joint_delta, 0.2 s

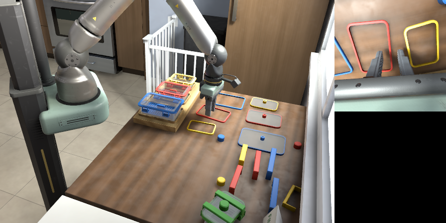R joints 6 40 -27 107 27 40 4, 490 -221 39, 0 0 -100, -79 -61 0, 28. Torso joints 496. Base. Camera -36 -1087 686, 31 78 -55, 93 -37 1

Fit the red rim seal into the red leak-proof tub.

R506513509501508485495500 B500500500
